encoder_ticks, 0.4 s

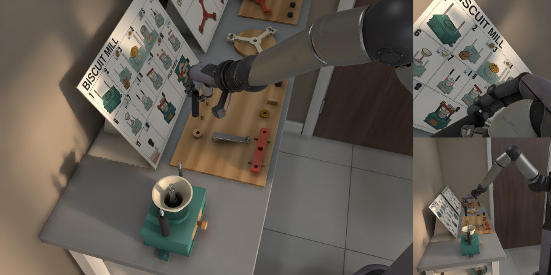R joints 145 18 -54 109 13 13 14, 348 -601 211, 8 -26 -96, 29 -92 28, 10, tips 12 26 104, 20 49 105, 4 48 105, -9 36 47. Torso joints 846. Base. Camera 668 -31 893, -32 -52 -79, -85 53 -1
3695,2251,1432,3283,2191,2197,2204,10,12,26,104,20,49,105,4,48,105,-9,36,47,846,0,0,2048

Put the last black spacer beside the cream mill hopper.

3733,2097,1511,3312,2201,2101,2204,0,12,41,99,18,40,102,4,41,102,-9,36,47,846,0,0,2048
